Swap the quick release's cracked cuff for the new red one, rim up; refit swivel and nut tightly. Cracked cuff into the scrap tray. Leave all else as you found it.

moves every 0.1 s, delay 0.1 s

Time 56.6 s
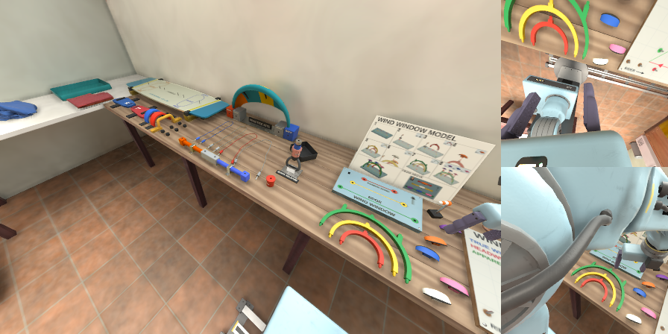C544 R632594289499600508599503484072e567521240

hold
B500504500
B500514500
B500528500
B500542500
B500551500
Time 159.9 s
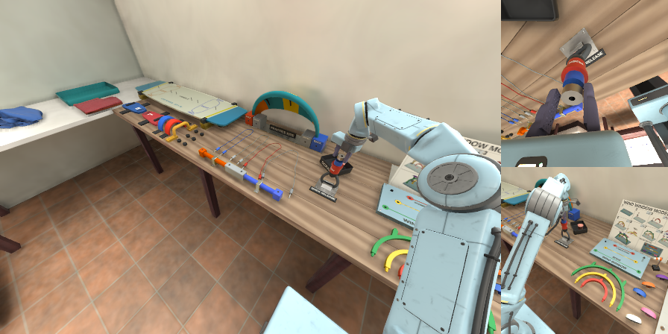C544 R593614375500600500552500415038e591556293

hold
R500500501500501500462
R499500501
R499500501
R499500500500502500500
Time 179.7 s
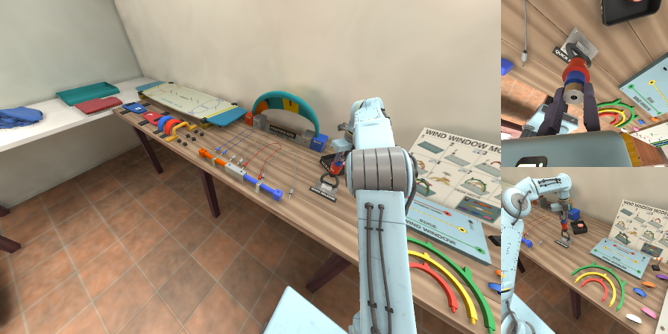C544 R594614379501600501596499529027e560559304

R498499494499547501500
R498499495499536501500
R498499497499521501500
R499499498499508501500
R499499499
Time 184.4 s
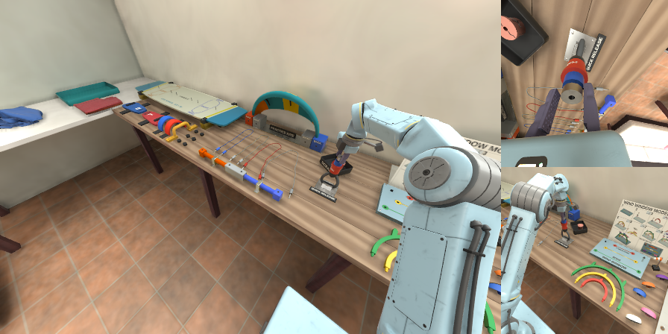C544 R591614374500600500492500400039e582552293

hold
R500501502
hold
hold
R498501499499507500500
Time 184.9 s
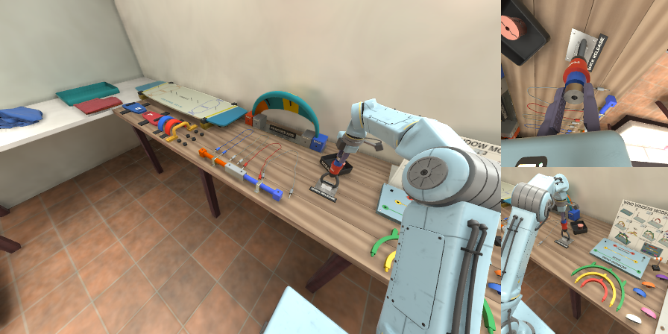C544 R591614375500600500492500400027e582553294

R497501499499518500500
R496501500500531500500
R494501501500543500500
R494501502499549500500
R495501504499552500500
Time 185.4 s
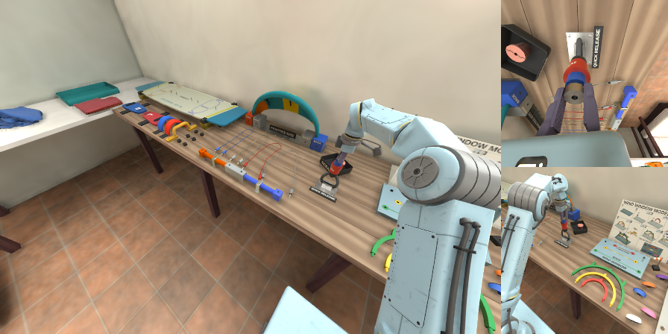C544 R590614375500600500450501413027e579552295

R496501504500553500500
R497501505500553500500
R498501506499554500500
R499501506499553500500
R500501506500553500500
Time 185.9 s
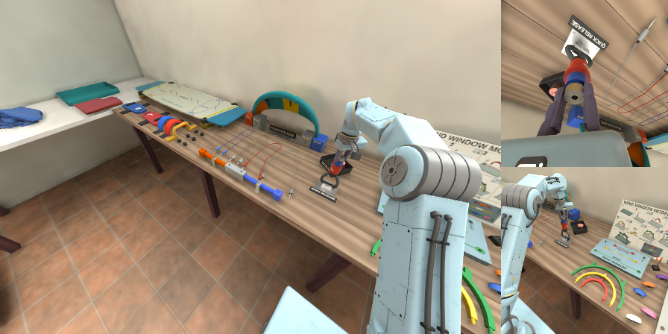C544 R588614378500600500400500495027e573554298

R502501505500553500500
R503501505500552500500
R504501504499553500500
R505501503499553500500
R506501502500553500500
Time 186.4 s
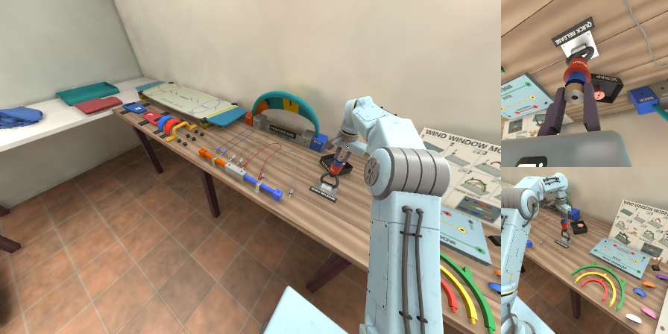C544 R589614381500600500442500582027e568557302

R506501500499553500500
R506501499499552500500
R506501498499552500500
R506501497499553500500
R505501495499553500500
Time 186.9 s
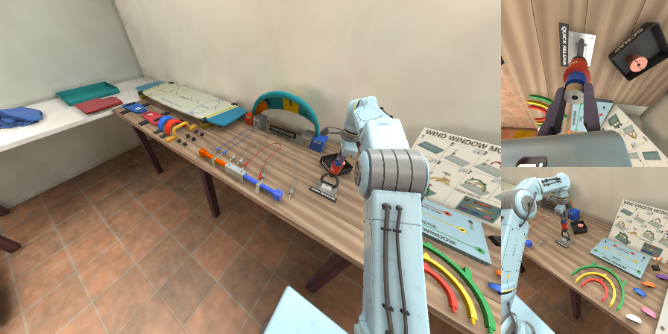C544 R592614381500600500538500593026e565559304

R504501494499553500500
R503501493499552500500
R502501493499553500500
R501500493499547500500
R500500494499535500500
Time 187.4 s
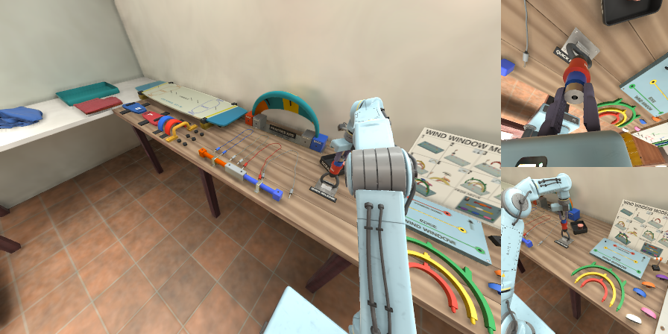C544 R594614379500600500598500518026e559560305

R499500495499527500500
R499500496499521500500
R499500497499516500500
R499500497499511500500
R499500497499507500500
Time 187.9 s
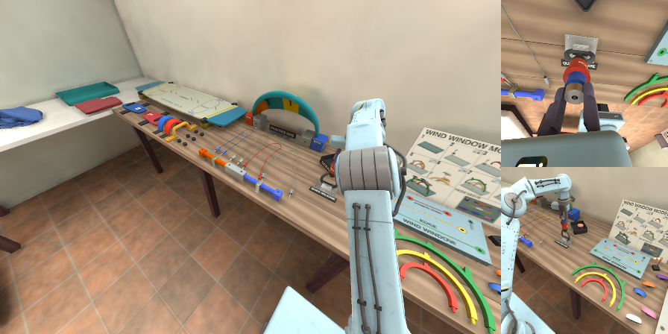C544 R594614377500600500595500468026e555560305

hold
hold
R499500497499511500500
R498500496499520500500
R498500497499515500500
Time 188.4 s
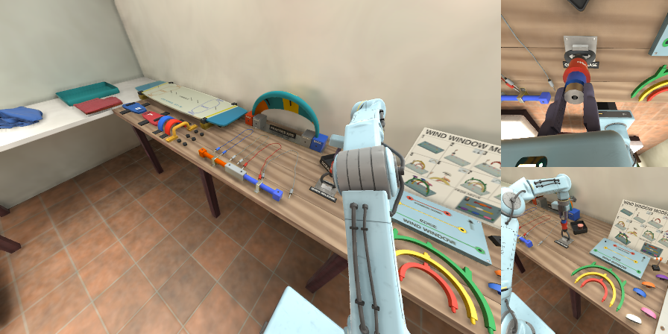C544 R594614377500600500590500456026e554560305

hold
hold
R499500497499511500500
R498500496499521500500
R498500498500517500500
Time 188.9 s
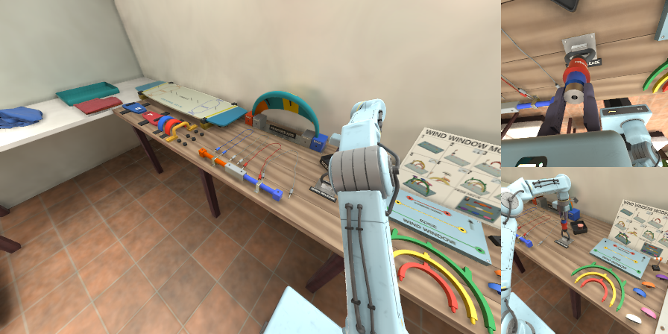C544 R593614376500600500580500440027e552560305

hold
hold
R499500499500508501500
R499500499500514501500
R499500499500511500500
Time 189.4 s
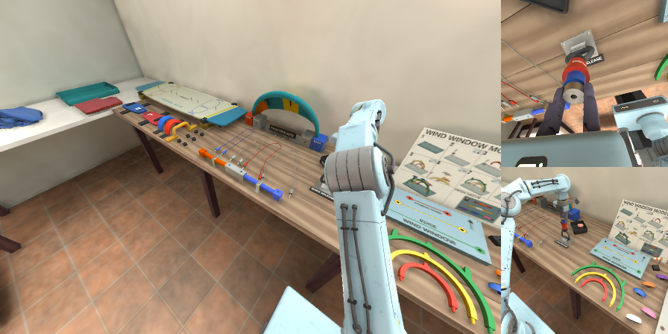C544 R593614376500600500569500427028e551560306

hold
hold
R500500500500501500522
hold
hold
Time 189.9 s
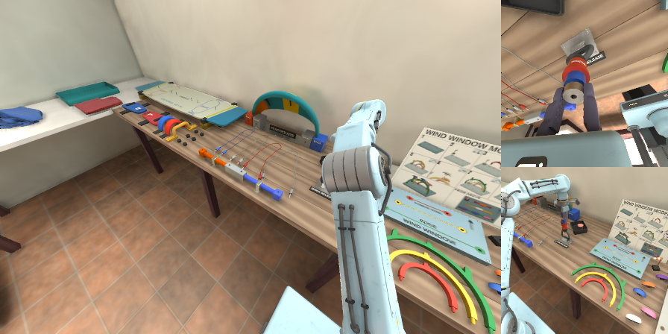C544 R593614375500600500562500421028e550561306

hold
hold
hold
hold
R501501499e497503502
R502500497e496503502
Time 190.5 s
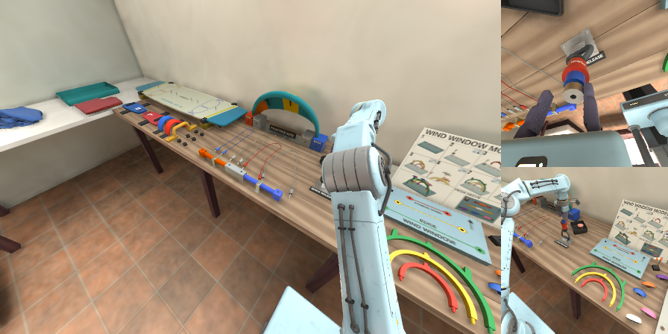C544 R593614375500600500561500421050e550561306

R502494498e498502501
R501487499
R501478499501498500500
R502470497502496499500
R503472494504492499500
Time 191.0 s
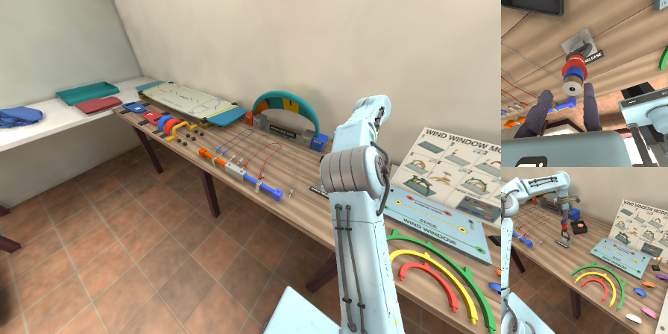C544 R593610375500600500562500421050e550560305

R503478492506487498500
R504485491507485497500
R504488491508486496500
R504490491508486496500
R504490490507485496500
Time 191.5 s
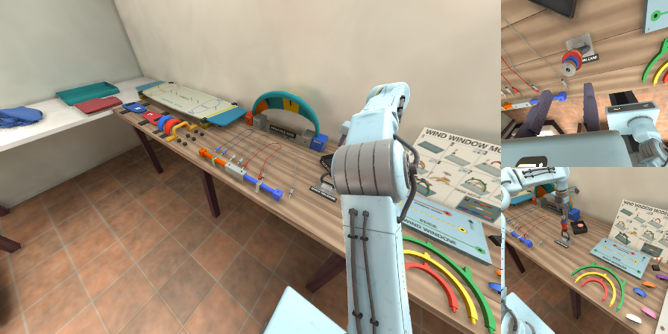C544 R595597370503599512578505438050e548549296

R504491490507485495500
R504491490507486495500
R504491492506488496500
R503494495504491497500
R501497497502495498500
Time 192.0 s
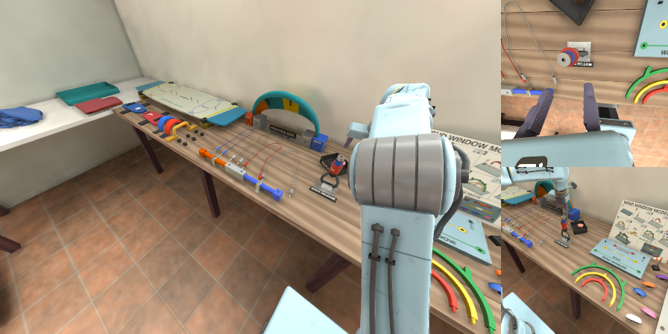C544 R598592366506596526591505459050e547540285

R500499499
hold
hold
hold
hold
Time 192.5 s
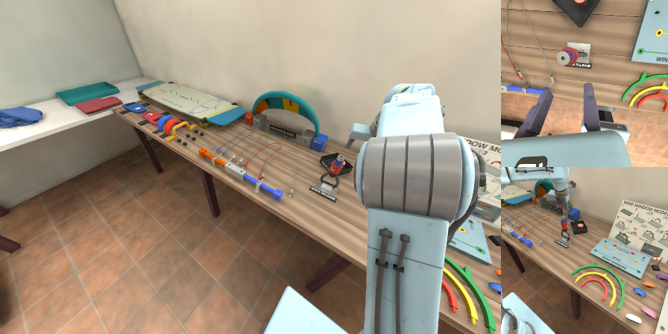C544 R598591365507596529594504466050e547538284

hold
hold
hold
hold
hold
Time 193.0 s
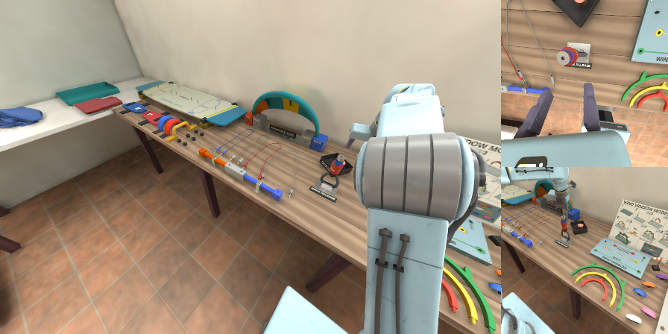C544 R598591365507596529594504465050e547538284

done
